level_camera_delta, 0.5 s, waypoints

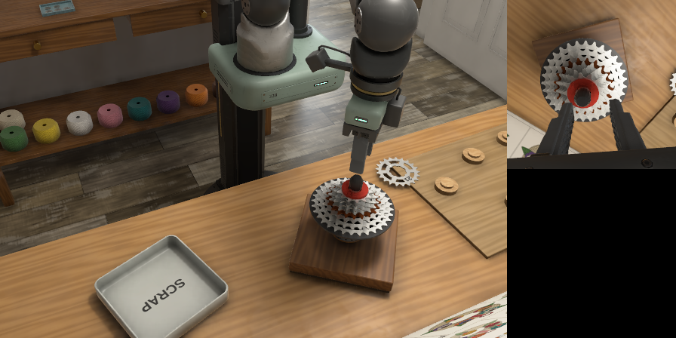R 166 510 605, 0 100 0, 41 0 91, 37. Base. Camera 711, 0 66 75, 100 0 0

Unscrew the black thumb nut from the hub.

R497516491500525500500
